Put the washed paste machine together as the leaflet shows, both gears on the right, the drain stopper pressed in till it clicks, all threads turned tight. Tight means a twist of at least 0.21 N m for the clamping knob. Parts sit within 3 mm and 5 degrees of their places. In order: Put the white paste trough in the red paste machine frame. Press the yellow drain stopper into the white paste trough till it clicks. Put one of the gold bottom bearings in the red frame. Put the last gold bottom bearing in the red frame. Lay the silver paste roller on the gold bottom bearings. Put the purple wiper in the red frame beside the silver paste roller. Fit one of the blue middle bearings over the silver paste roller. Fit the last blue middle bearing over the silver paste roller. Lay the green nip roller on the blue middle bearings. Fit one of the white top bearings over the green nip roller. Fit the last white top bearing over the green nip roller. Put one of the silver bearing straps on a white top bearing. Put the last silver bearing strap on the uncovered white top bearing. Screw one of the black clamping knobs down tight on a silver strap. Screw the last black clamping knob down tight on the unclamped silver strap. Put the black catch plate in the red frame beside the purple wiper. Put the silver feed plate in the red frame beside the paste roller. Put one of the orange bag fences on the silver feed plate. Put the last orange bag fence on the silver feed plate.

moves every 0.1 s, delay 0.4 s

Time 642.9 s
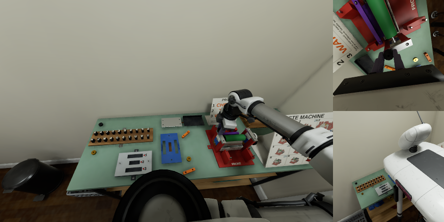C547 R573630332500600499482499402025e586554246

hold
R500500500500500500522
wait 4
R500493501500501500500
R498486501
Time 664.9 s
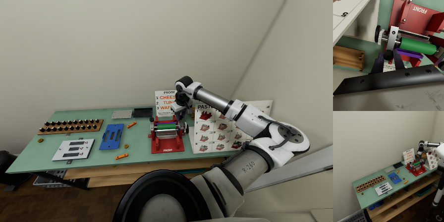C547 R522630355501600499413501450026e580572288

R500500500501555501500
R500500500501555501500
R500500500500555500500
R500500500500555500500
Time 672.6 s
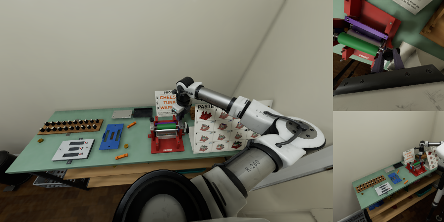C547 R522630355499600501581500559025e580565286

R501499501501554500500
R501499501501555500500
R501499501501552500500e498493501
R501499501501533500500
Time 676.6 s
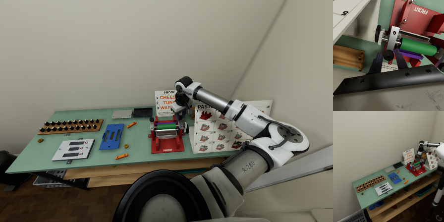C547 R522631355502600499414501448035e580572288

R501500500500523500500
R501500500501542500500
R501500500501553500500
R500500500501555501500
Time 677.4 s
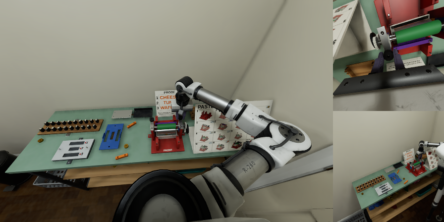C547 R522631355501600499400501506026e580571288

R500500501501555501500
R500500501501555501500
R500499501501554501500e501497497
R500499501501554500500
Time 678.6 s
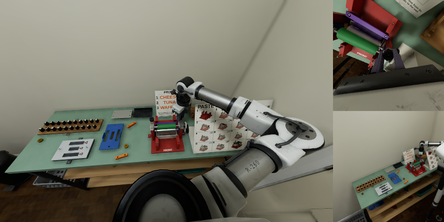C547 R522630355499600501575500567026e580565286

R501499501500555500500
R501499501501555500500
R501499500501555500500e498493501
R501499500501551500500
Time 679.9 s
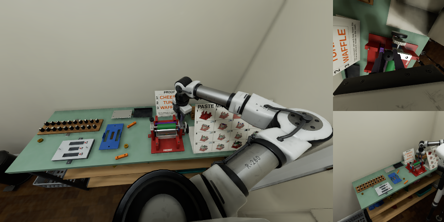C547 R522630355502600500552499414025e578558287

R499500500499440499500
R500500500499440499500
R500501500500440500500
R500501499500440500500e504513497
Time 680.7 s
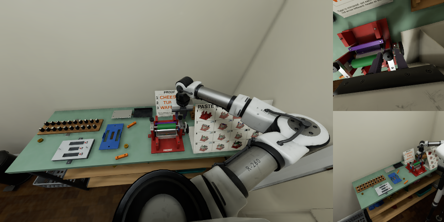C547 R522630356500600502599499516035e579562286

R499500500500441500500
R500500500499441500500
R501500499499440499500
R500500500500440499500
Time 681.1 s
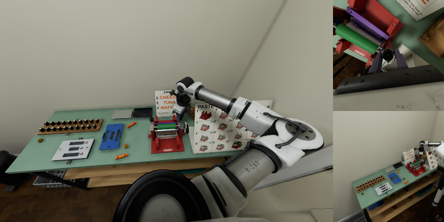C547 R522630355499600501553499585035e580566286

R500500500500440500500
R500500500499440500500e500508502
R500500500499440499500
R500501500500440499500
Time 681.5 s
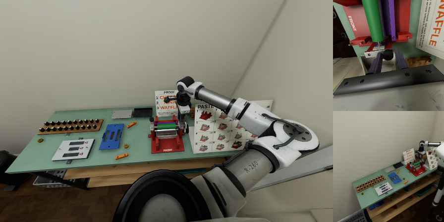C547 R522630355499600499471500596035e580568287

R500500500500440499500
R501500500499440499500
R500500500499444499500
R500501500499464500500
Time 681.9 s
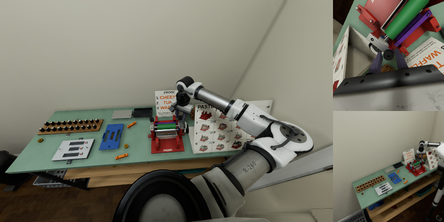C547 R522631355500600499409500541035e580571287

R500500500500486500500
hold
hold
R500500500500501500482
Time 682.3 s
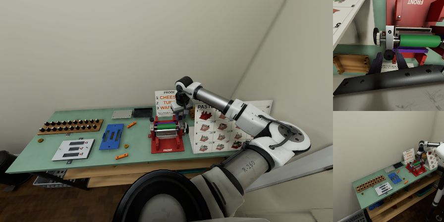C547 R522631355502600499409501459035e579572288

R500500500500502500500
hold
R500500500500505500500
R500500500500523501500
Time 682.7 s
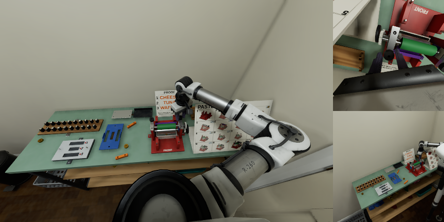C547 R522631355502600499414501448035e580572288

R501500500500543501500e501501498
R501500500501553500500
R500500500501555500500
R500500500501555501490
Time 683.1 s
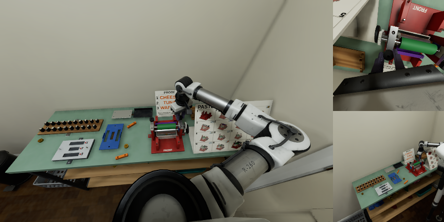C547 R522631355502600499411501454026e580572288

R500500500501555501500
R500500500501555501500
R500500500501555501500e501501498
R500500500501554501500
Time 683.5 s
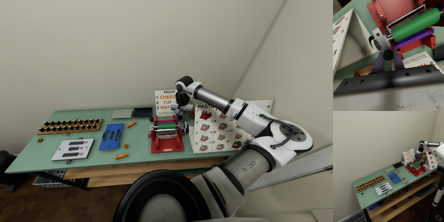C547 R522630355500600498403501526025e580570288

R500500501501554501500
R500500501502555501500
R500500501502555500500
R500500501502555500500
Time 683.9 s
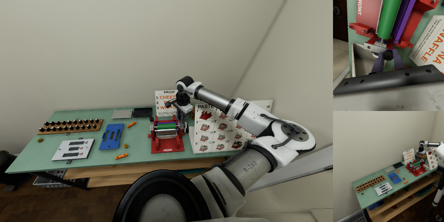C547 R522631355499600498450501587025e580569287

R500500501502554500500
R500500501502554500500
R500500501502555500500
R500500501502555500500
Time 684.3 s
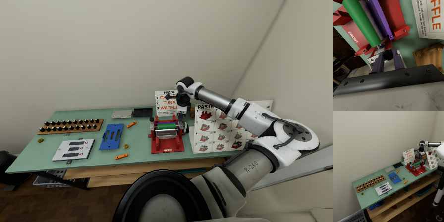C547 R522631355499600500525501597025e580568287

R501500501502555500500
R501500501501555500500
R501500501501555500500e499494500
R501500501501554500500
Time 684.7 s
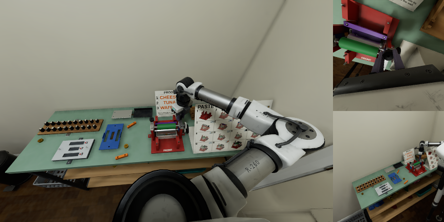C547 R522631355499600501586500551025e580565286

R501500501501554500500
R501500501501555500500
R501500501501552500500
R501499501501533500500
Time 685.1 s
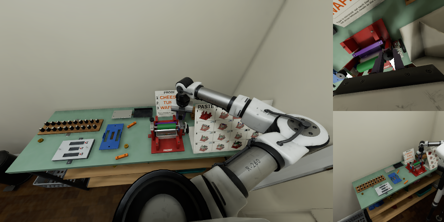C547 R522631355500600501597500476025e579562286

R501499501501513500500
hold
hold
R501499501501499499510
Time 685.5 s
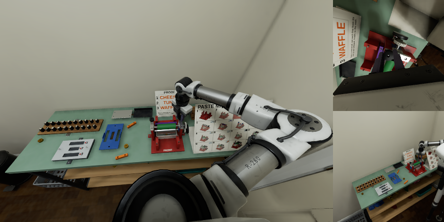C547 R522631355502600500556499417025e578559287

R501499501501494499500e502503498
R501499501501474500500
R501500501500453500500
R500501500500442499500
R500500500500440499500
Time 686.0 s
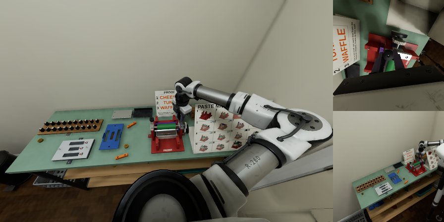C547 R522631355502600500552499414025e578558287

R499500500500439500500
R500500500499439500500
R500500500499439499500
R500500500500439499500
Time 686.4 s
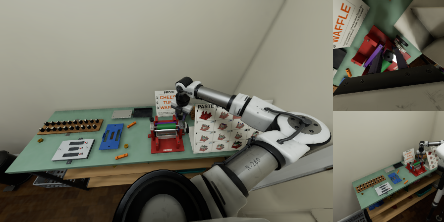C547 R522631356501600502589500454035e579561286

R499501500500439500500e501511501
R500501500499439500500
R500500500499439499500
R500500499500439499500
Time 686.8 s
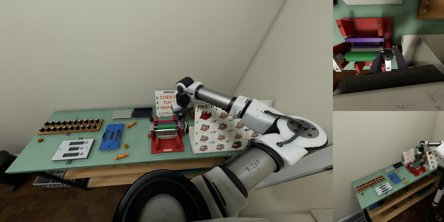C547 R522630356500600502592499538035e579564286

R500500499500439500500
R500500499499439500500
R500500500499439499500
R500500500499439499500e500507502
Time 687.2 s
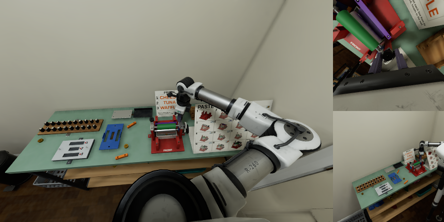C547 R522631356499600501530500595035e580567286

R500500500499439500500
R500500500500443500500
R500500500500463500500
hold
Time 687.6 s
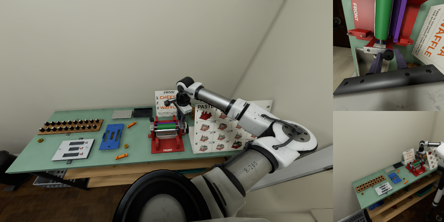C547 R522631355499600499446500584035e580569287

hold
hold
R500500500500501500482
hold
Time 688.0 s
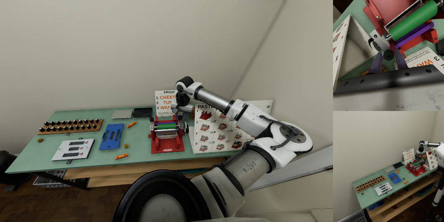C547 R522631355500600499403500526035e580571287

R500500500500502500500
R500500500500506500500
R500500500500522500500
R500500500500540500500
R500500500501550500500
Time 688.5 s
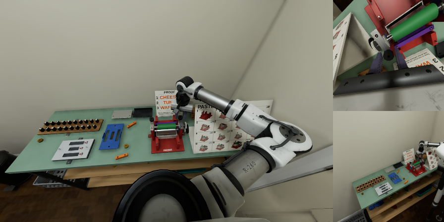C547 R522631355500600498403500525035e580571287

R500500501501552500500
R500500500501552500500
R500500501501552501500
R500500501501552501500e501500498
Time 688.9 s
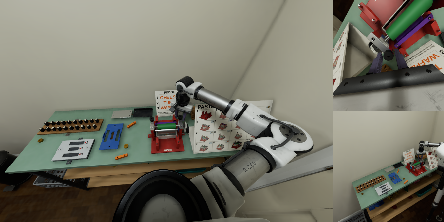C547 R522631355500600498415500552035e580570287

R500500501501553501500
R500500501501553501500
R500500501501552501500
R500500501501552500500
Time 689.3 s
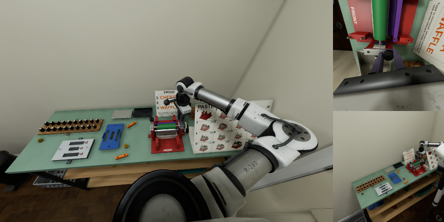C547 R522631355499600499473500596027e580568287

R500500501501550500500
R500500501502542500500
R501499501502531500500
R501499501501522500500
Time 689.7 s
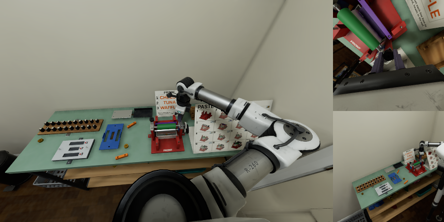C547 R522631355499600500545500589027e580567286

R501499501501516499500
R500499501501509499500
hold
hold
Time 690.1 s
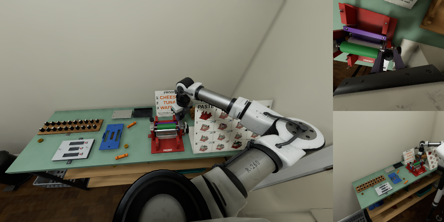C547 R522631355499600501588500548027e580565286

R501499501501517500500
R501499501501533500500
R501499501501536500500
R501499501500529500500
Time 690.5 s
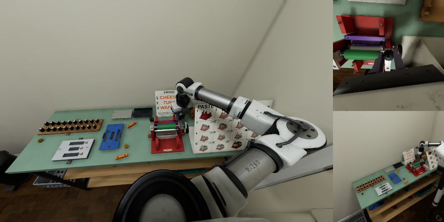C547 R522631355500600502594500534027e580564286

R501500500500522500500
R501500500500516499500
R501500500500509499500
hold
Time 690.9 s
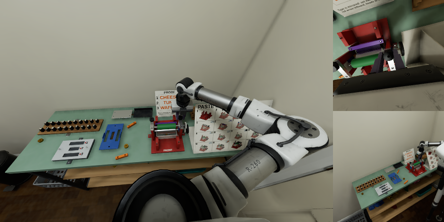C547 R522631356500600502600500500027e580563286

hold
R500500500500509500500e500503501
R501500500500517500500
R501500500500518500500
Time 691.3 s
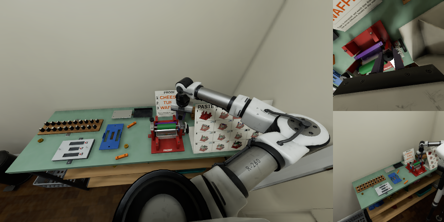C547 R522631356501600502597500477025e579562286

R501500500500514500500
R500500500500508500500
R500500500500504500500
hold
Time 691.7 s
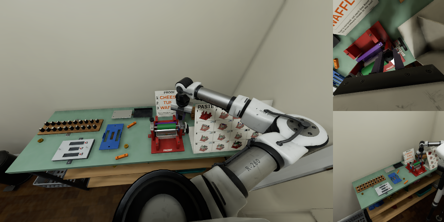C547 R522631356501600502594500466025e579562286

hold
R501500500500502500540
R500500500500502500540
R500500500500501500540
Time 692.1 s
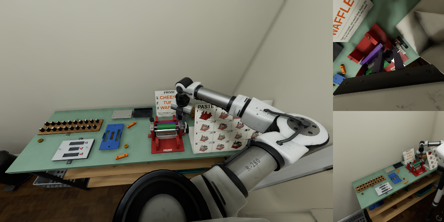C547 R522631356501600502589500455025e579562286

R500500500500501500540
R500500500500501500540
R500500500500500500531
hold
hold
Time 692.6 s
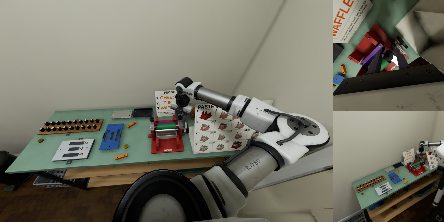C547 R522631356501600502589500455047e579562286

R500494500
R499485500
R493481504500498500500
R483484510500494500500
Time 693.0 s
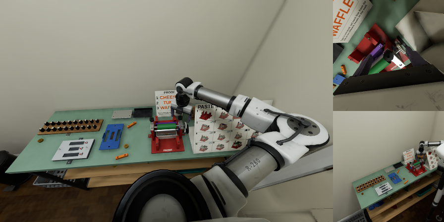C547 R522631356501600502589500454092e579562286

R470490517500484500500
R460498522500471500500
R455503525499461499500
R453506527499456499500
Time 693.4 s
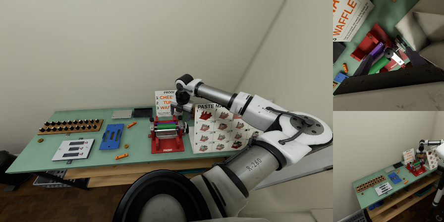C547 R521626356501600502589500455092e578560287

R453508527500455500500
R453510526500455500500
R454510526500454500500
R454511526500454500500
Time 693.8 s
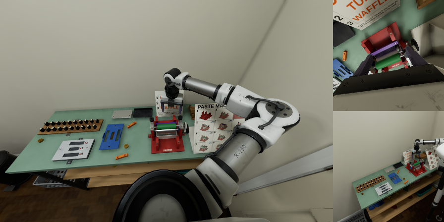C547 R506624365501600502600499490092e570560301

R454512526500455500500
R455514526500455499500
R456517525500455499500
R459521524500457500500
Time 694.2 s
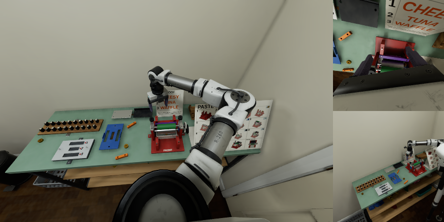C547 R487628376500600501585499553092e555565317

R465525521500464500500
R474529516501474500500
R483528510501485500500
R493524505501493500500
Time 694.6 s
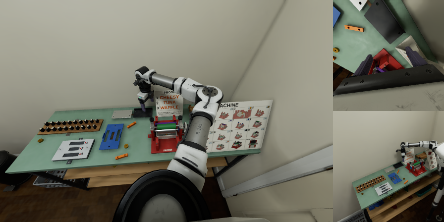C547 R468634386501600500536500593092e537570329

R498516502
R500507501
hold
R501500500
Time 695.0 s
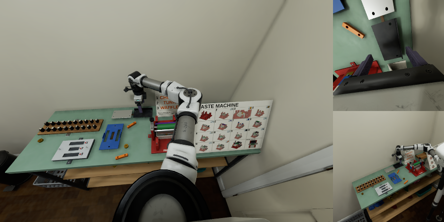C547 R456645393501600500496500600092e523577334

hold
R500504500
R500512499
R500520499
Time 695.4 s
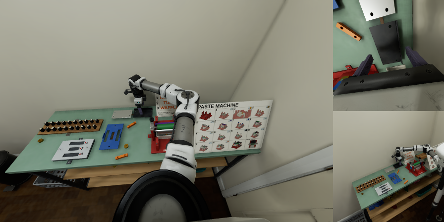C547 R456649394501600500495500600092e522579335

R500526499
R500526500500500501500
R500522500
R501513501
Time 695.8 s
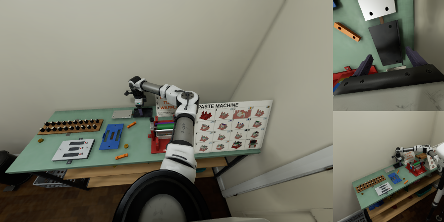C547 R456653393501600500495500600092e522580335

R500506500
hold
hold
hold
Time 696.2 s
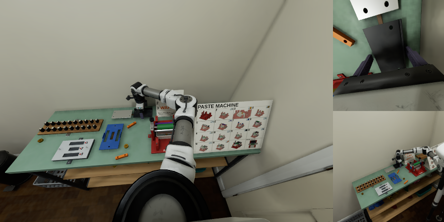C547 R456662393500600500495500600092e522585334

R500499500500500500478
hold
hold
hold
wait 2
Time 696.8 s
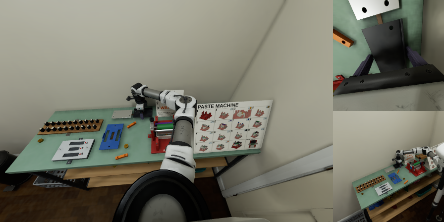C547 R456663393500600500495500600092e522586334

R500495500
R500485500
R501470499
R502456498e506482500
R506447497
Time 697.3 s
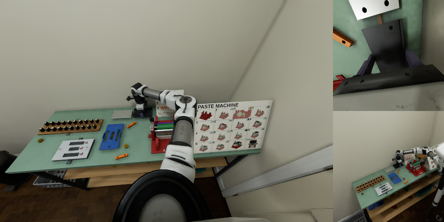C547 R456663393500600500495500600080e522586334

R511445493499499500500
R519451489
R525461485
R533475480
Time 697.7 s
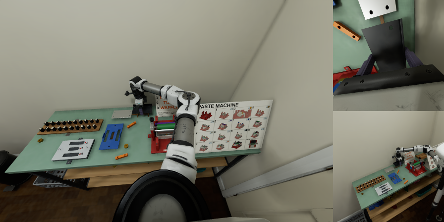C547 R457649393500600501495499600080e524580334

R540488476
R546500472
R549508471
R548513472499499500500
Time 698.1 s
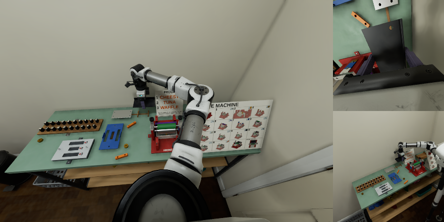C547 R465630388500600500494500600080e532570331

R544516474
R537516478
R529515482
R519515488
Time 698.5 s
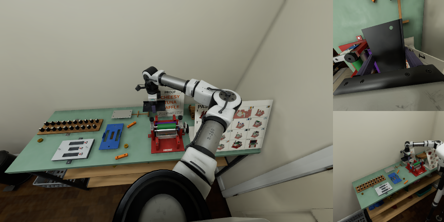C547 R484630376500600500494500600080e551568321

R508516495
R502513499
R500507500
R500501500
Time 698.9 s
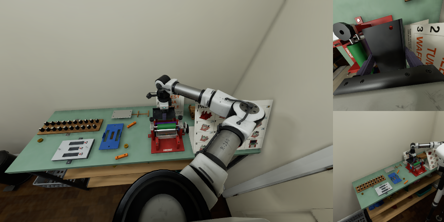C547 R498637368500600500493500600080e564571309

hold
hold
hold
hold
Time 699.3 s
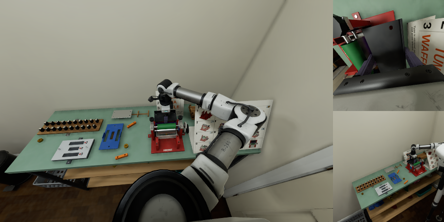C547 R499641367500600499493501600080e566573308

R500500499
R501500497
R501500496
R501501497
R501502498
R501504499
R500504500
R500504500
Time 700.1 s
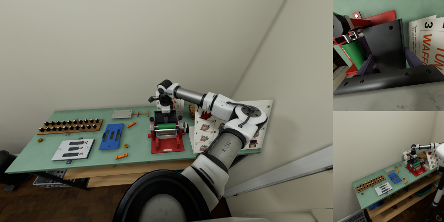C547 R499641366500600499493501600080e567573307

R500504500
R500505500
R500504500
R500504500
